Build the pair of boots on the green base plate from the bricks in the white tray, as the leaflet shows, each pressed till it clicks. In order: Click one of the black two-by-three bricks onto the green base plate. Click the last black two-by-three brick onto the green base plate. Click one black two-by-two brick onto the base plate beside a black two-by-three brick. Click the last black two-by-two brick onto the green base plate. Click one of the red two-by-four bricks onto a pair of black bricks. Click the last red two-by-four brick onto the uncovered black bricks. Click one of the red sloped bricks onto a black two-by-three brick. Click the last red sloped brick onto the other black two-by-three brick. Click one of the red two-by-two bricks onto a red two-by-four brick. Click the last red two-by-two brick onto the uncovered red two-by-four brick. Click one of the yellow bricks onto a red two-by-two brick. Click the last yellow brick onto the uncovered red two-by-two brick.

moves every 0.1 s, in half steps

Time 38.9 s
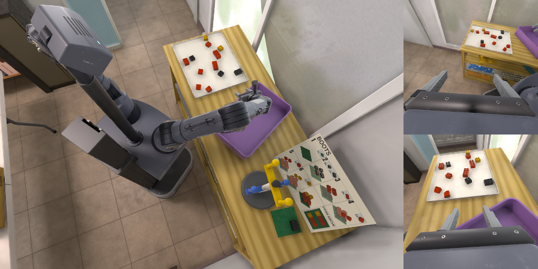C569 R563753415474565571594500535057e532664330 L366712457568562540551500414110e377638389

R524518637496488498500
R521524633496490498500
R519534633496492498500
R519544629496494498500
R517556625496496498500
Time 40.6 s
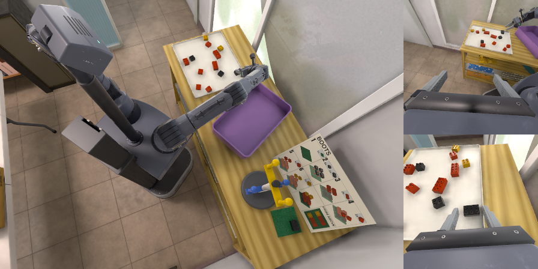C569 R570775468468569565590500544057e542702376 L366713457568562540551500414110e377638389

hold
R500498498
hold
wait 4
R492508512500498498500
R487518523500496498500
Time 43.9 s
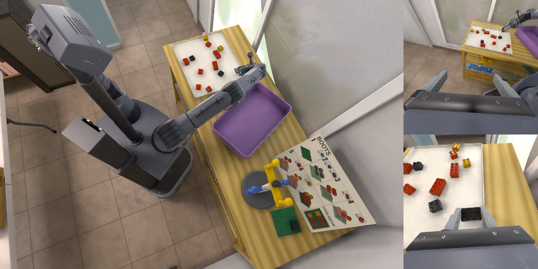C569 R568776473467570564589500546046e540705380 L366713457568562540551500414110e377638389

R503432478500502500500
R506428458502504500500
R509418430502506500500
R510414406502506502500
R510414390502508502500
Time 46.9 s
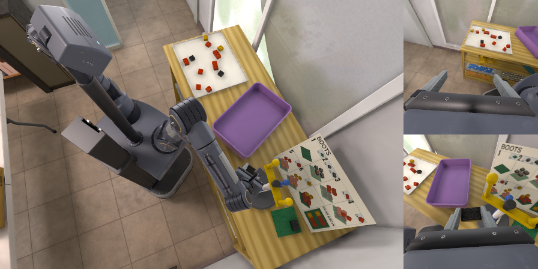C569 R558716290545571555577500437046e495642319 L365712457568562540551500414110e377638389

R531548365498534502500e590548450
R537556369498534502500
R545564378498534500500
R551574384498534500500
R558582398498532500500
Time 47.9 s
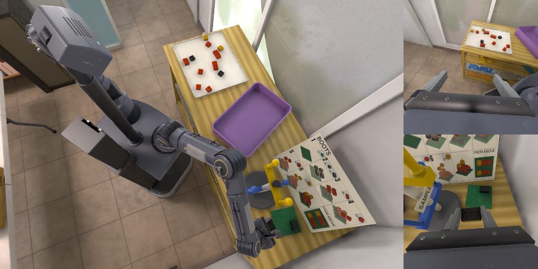C569 R586755237566571524534501406046e528679290 L366712456568562540551500414110e377638389

R585584471500524496500
R581572481500520496500
R564554491500516496500
R544536498500510498500
R524516501
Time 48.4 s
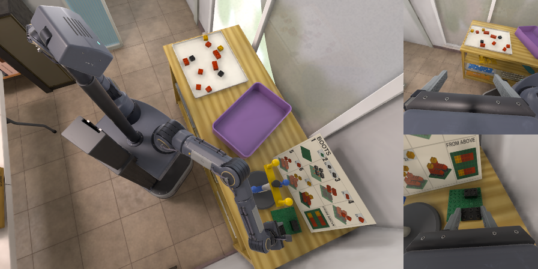C569 R604772231571569514519500402046e534695287 L366712456568562540551500414110e377638389

R510504502
hold
hold
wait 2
R498498504
R498496506
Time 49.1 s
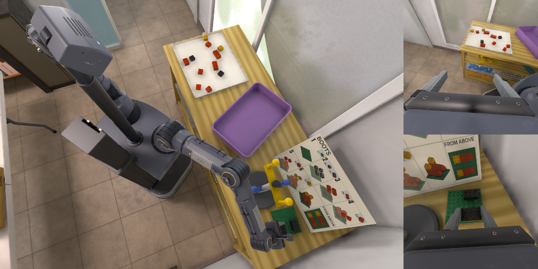C569 R605773232571569514518500402046e535695287 L366712456568562540551500414110e377638389

R500496504
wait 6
R498498502
hold
hold
R512514502498502500500
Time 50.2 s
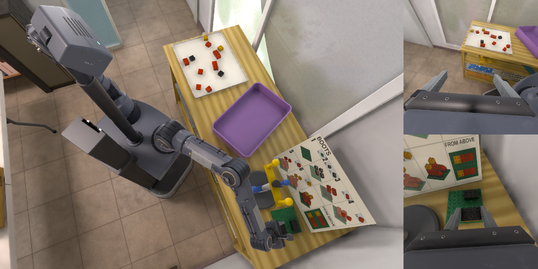C569 R605773232571569514518500402046e535695287 L366712456568562540551500414110e377638389

R524530505
R524538507
R514534503
R506522500
R500514500
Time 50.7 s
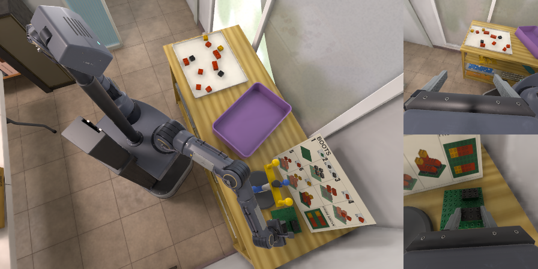C569 R610781233571570513518500402046e536702286 L366712456568562540551500414110e377638389

R498506500
R498504502
R498502502
R498502502
R498504502
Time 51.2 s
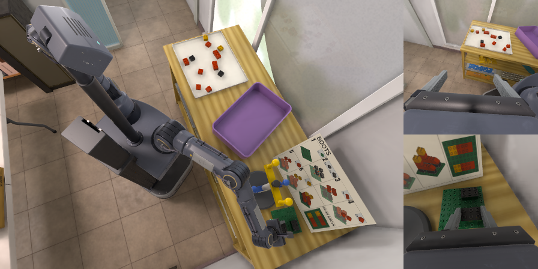C569 R610782232571569512517499402046e537703286 L366712456568562540551500414110e377638389

hold
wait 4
R498498502
R498494502
R500494502
hold
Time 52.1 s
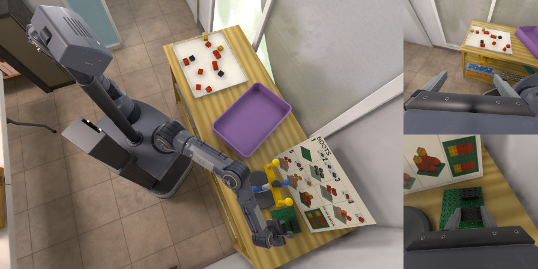C569 R610782233571569512517500402046e537702286 L366712456568562540551500414110e377638389

R500498500
R500500500
hold
R498500502
R498502502
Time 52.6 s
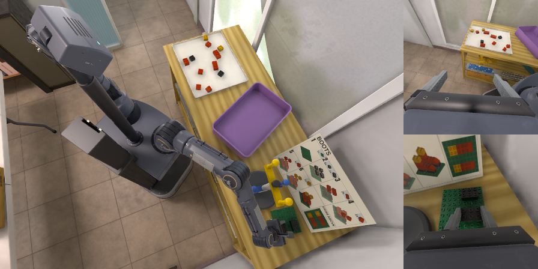C569 R610782233571569512518500402046e537703286 L366712456568562540551500414110e377638389

R498502502
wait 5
R498500502
R498496502
hold
hold
R498498502
hold
R498500502
hold
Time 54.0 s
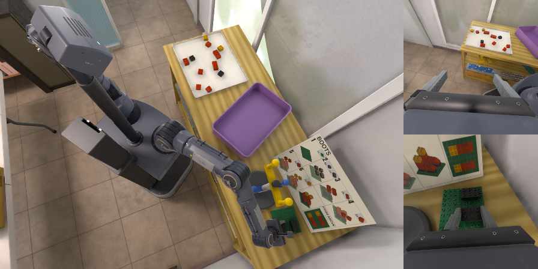C569 R610782233571569512518500402046e537702286 L366712456568562540551500414110e377638389

R498502500
R498502500
hold
hold
R498508502
R498514502500500502500
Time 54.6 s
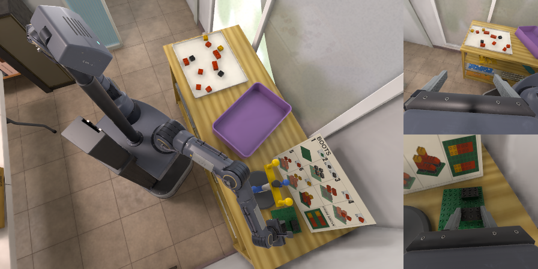C569 R610782233571569512518499402046e536703286 L366712457568562540551500414110e377638389

R498522502
R498530500500500504500
R498536500500500506500
R496536500
R496538502
hold
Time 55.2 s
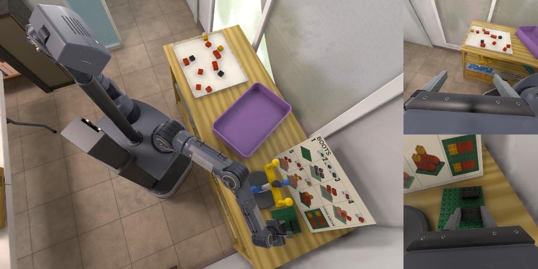C569 R610783233571569513518500402046e536704285 L365713457568562540551500414110e377638389

hold
R498520502500500502500
R498504502500502500514e506496508
R500500502
R500500502
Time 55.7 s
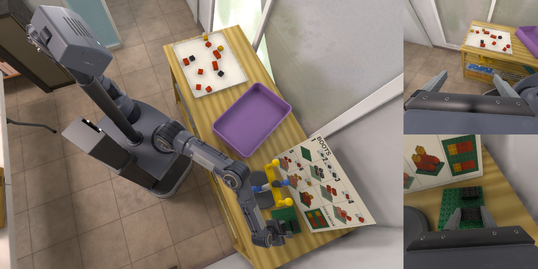C569 R610783233572569512517500401046e537704286 L366712456568562540551500414110e377638389

hold
hold
hold
hold
hold
R498476500
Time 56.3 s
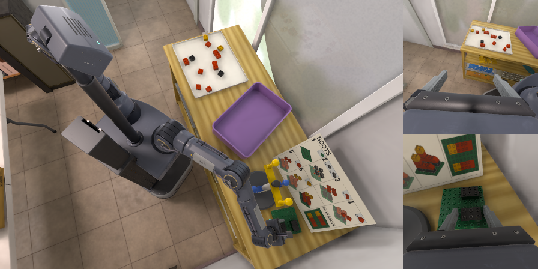C569 R610783233571569512517500401060e537704286 L366712456568562540551500414110e377638389

R496454500
R496438502
R490436504500498500500
R476434505500494500500
R456432506500490500496
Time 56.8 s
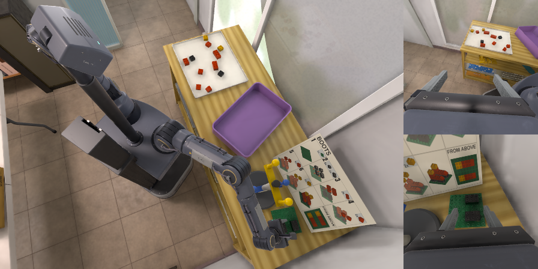C569 R606768233571569514520500402060e535694288 L366712456568562540551500414110e377638389

R429426513500482502500
R409418520500476502493
R395416530500474502500
R392416542500472500497
R392420556500470500500
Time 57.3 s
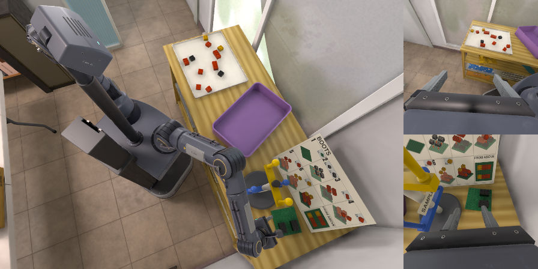C569 R583747240566569528539499408050e526675292 L366712456568562540551500414110e377638389

R393424566500470502500
R403432580500470502500
R410438590500470502500
R422446605500470502500
R433454615500470502500
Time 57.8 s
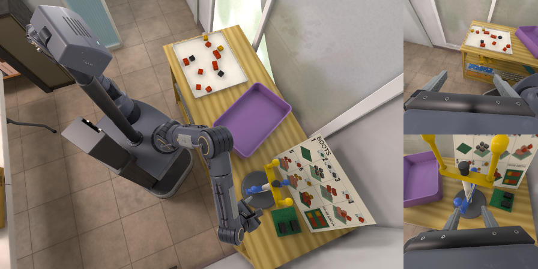C569 R560731263557570543561499421050e513656304 L366712456568562540551500414110e377638389

R449462632502470500500
R462472637502472500500
R480480641502474502500
R494488640500476502500
R508496640500478500500
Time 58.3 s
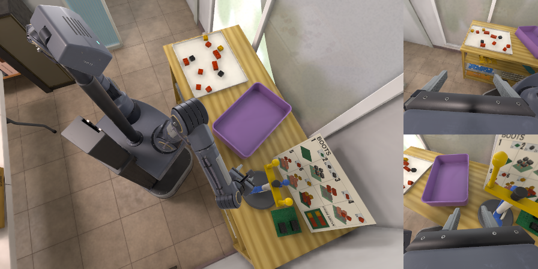C569 R554726298546570555577499436050e494642319 L366712457568562540551500414110e377638389

R518502641500480500500
R524508637500482500500
R528512637500484500500
R531516631500486500500
R531518631500486500500
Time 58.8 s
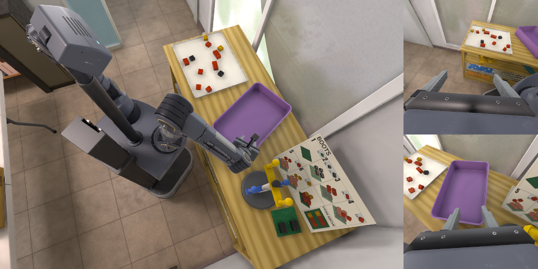C569 R561729333537571561586499449050e482639321 L365712457568562540551500414110e377638389

R531520631500488502500
R529524635500488502500
R525526631498490500500
R519528635498490500500
R513530635498492502500
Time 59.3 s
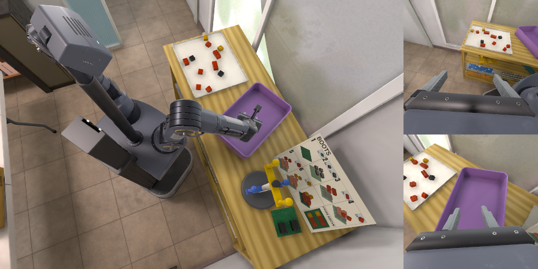C569 R567735367530572563591500458050e490641319 L366712457568562540551500414110e377638389

R509532634498494502500
R503534634
R495536630498500500500
R487540628
R481540627500504500500
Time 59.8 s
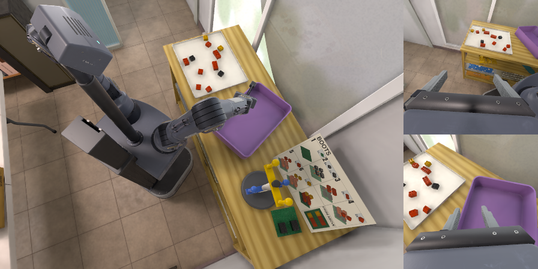C569 R566745401528573562591500459050e508647323 L366712457568562540551500414110e377638389

R475542627502508500500
R469544627504510498500
R463548623504512498500
R459548618506514496500e552548590
R451552614506516494500e550558596
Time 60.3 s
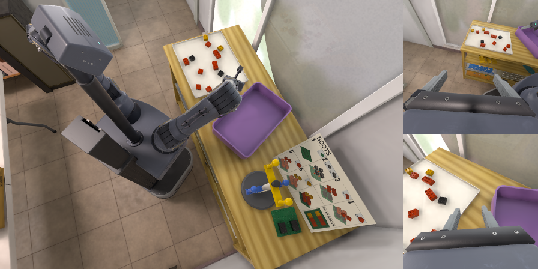C569 R557757434535571561587499451050e523656343 L366713457568562540551500414110e377638389

R447556612508518494500e548570604
R444562606510520494500e542580612
R444562598512520492500
R444562586512518492500
R451556570510516492500
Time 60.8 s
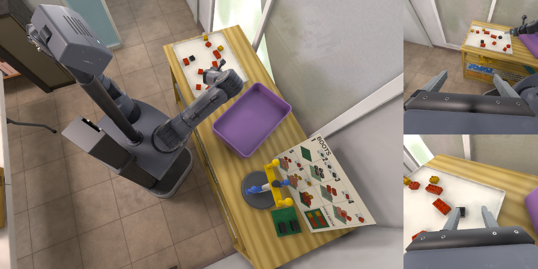C569 R543772459549563561578500437050e531676371 L366713457568562540551500414110e377638389

R464542549508512492500
R475530531506508494500
R485516515
hold
hold
hold
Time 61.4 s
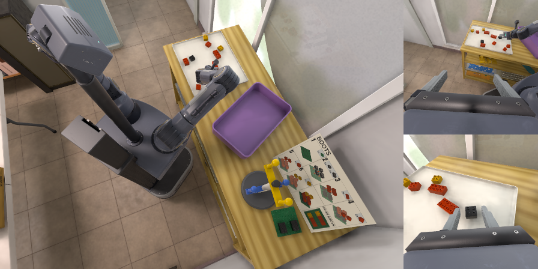C569 R538778466554559560575500433050e530685383 L365713457568562540551500414110e377638389

hold
hold
R502500494
hold
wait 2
R508506508
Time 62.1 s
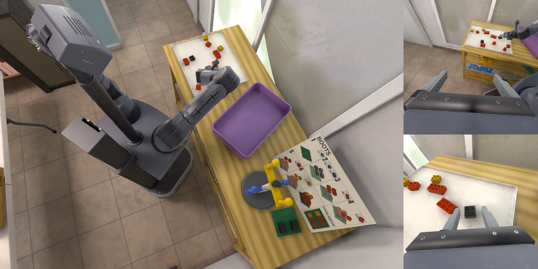C569 R538778465554559560575500433050e530685383 L366713457568562540551500414110e377638389

R513512517
R515522517502498500500
R510526510
R506528504
R502522502
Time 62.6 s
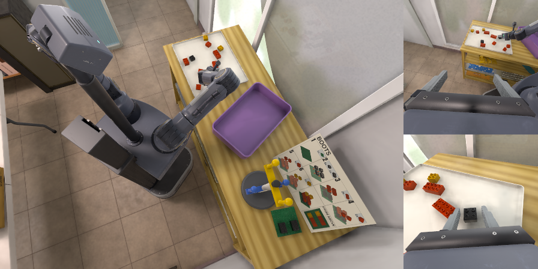C569 R541784469553559561575500434050e532691385 L366713457568562540551500414110e377638389

hold
hold
hold
R498500498500500500460
R498500498500500500460
R500498498500500500460
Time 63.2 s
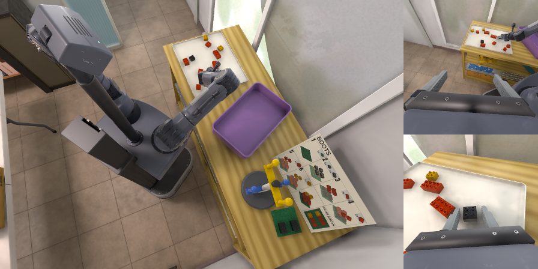C569 R541785469553559561575500434050e532693385 L366713457568562540551500414110e377638389

R500498498
R500498498500500500460
R500498498500500500469
hold
hold
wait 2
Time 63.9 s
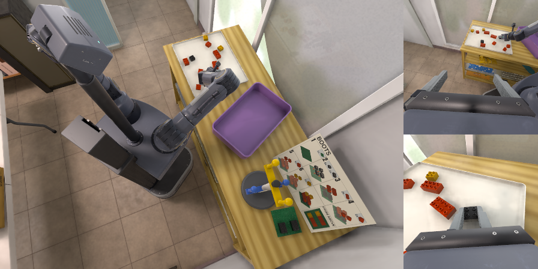C569 R541785469553559561575500434030e532692385 L366713457568562540551500414110e377638389

R498478498
R498456496
R498442496
R498438492
R507438476500502500500
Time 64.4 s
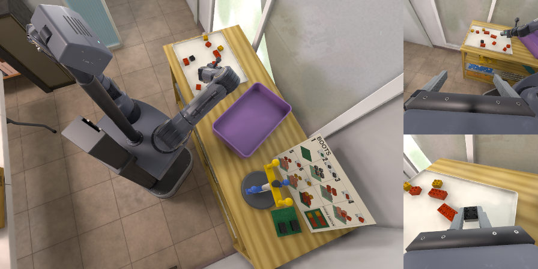C569 R541773467553559561575500434030e530684382 L366713457568562540551500414110e377638389

R518436457
R533434427500504500500
R544432406500506500500
R552432390500510500500
R553434388500510500500
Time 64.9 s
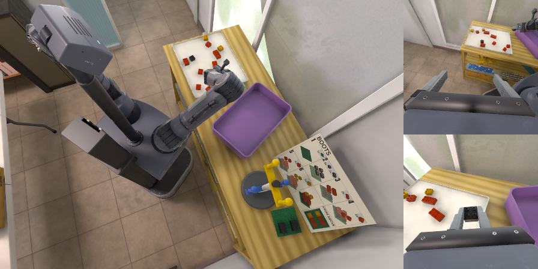C569 R551757446557559558572500430030e530667362 L366713457568562540551500414110e377638389

R552436390500510500500
R555436386500510500500
R551440386500510500500
R549442384498512500500
R547442380498512500500
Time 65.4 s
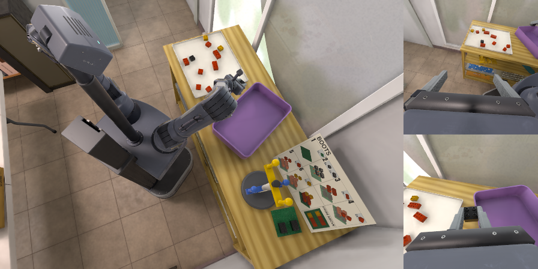C569 R564741417562559552565500424030e518651335 L366713457568562540551500414110e377638389

R543446380500512502500
R535452375500514502500
R527456371498514502500
R519458369498514502500
R511462366498516502500
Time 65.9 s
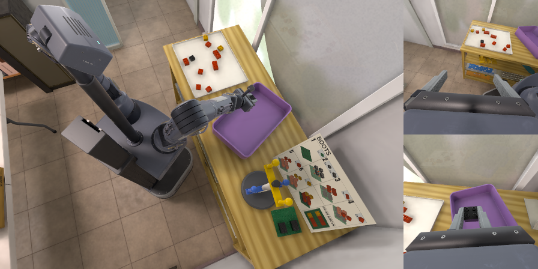C569 R572729384566560544555500417030e493642318 L366713457568562540551500414110e377638389

R502468362498516502500
R494476362498516502500
R486482363498516502500
R480486359498516502500
R476490361500514502500e414518458
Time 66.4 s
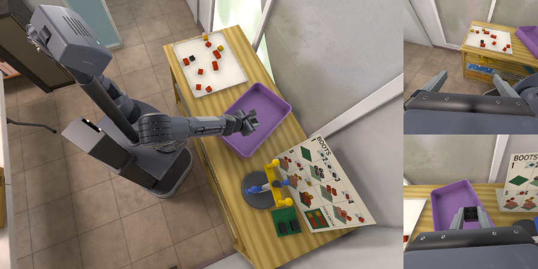C569 R568723348571562534543500410030e469642308 L365713457568562540551500414110e377638389

R474492363500514500500e422522461
R475494365498512500500e429522471
R477494365498512500500
R480496363498512500500
R484494361498512498500
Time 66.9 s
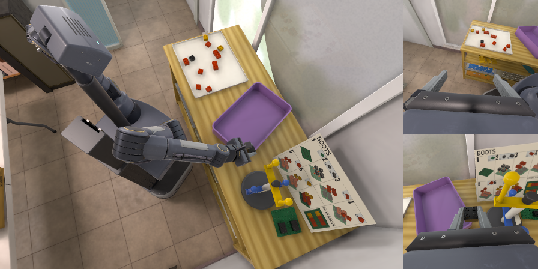C569 R561722314574561527534501406030e450648299 L365712457568562540551500414110e377638389

R490496361500510498500
R496498360500508498500e488524461
R500504360500508498500
R506510360498508496500
R513520364498508496500
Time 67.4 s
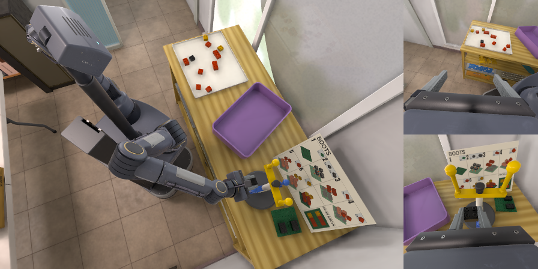C569 R560723278578559522527500404030e447655289 L365712457568562540551500414110e377638389

R523530367500508498500
R535548377500508498500
R544564392498508498500e547562422
R556582408498508500500e557574420
R565592431498506502500
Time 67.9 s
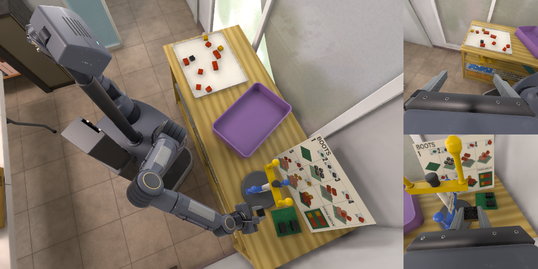C569 R571739249579558518522501402030e458669270 L365712456568562540551500414110e377638389

R574600455498506502500
R581602471498506502500
R591602488
R594594498500504500500
R590582506500504500500
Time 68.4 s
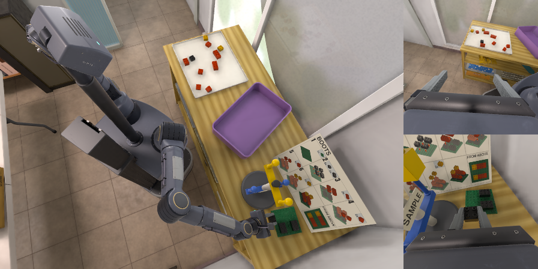C569 R592765244579559516519501402030e479690257 L366712456568562540551500414110e377638389

R580566509
R562546511498504498500
R544530510
R522512505
hold
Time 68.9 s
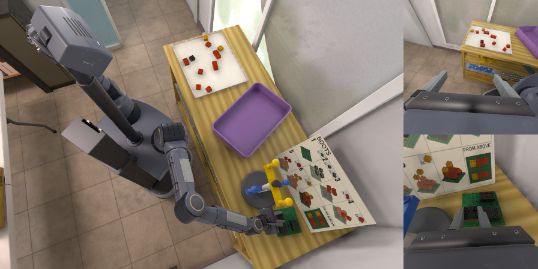C569 R604775245580559514518500402030e492701256 L366712456568562540551500414110e377638389

R500496500
hold
hold
R500498502
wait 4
R498498504
hold
hold
